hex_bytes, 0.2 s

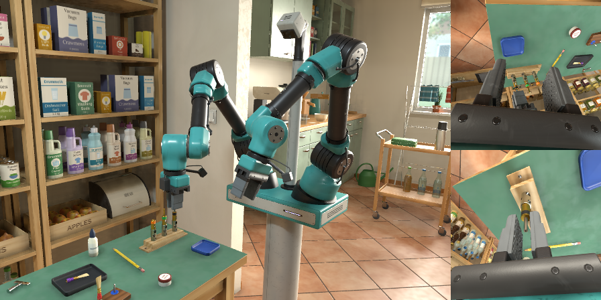R -153 405 1078, 0 100 0, 67 0 -74, 14. L 61 318 949, -35 93 -11, -62 -32 -72, 50. Camera 518, 1 20 98, 100 -3 0

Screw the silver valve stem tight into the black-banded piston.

8008008008037FC318D8E80080080080080080076F
